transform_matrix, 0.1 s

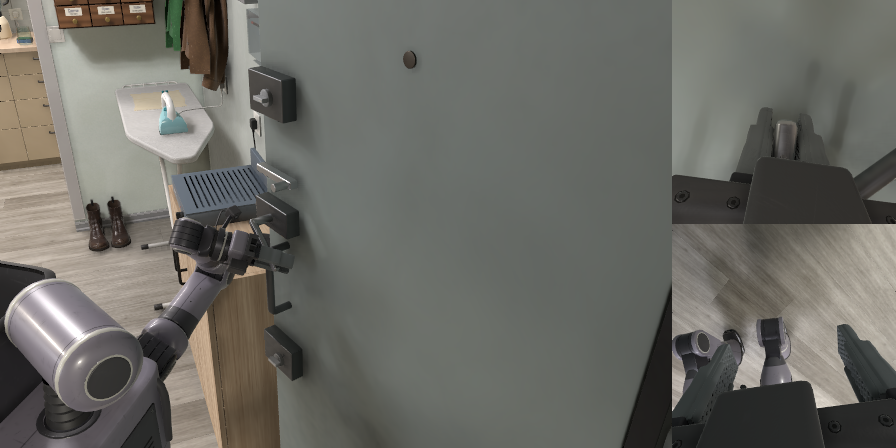R 377 -252 836, 0 0 -100, 0 -100 0, 94. L 305 407 1087, 89 30 -35, -46 50 -74, 23. Camera 676 -626 1752, -22 86 -46, 97 25 1
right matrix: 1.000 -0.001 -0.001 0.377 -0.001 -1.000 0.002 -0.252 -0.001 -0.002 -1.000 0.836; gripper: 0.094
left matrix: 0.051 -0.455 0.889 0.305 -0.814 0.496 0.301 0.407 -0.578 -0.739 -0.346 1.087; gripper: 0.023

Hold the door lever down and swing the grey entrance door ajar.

right matrix: 1.000 -0.001 0.000 0.376 -0.001 -1.000 0.001 -0.251 0.000 -0.001 -1.000 0.837
left matrix: 0.035 -0.394 0.918 0.297 -0.791 0.551 0.267 0.400 -0.611 -0.735 -0.292 1.088; gripper: 0.000
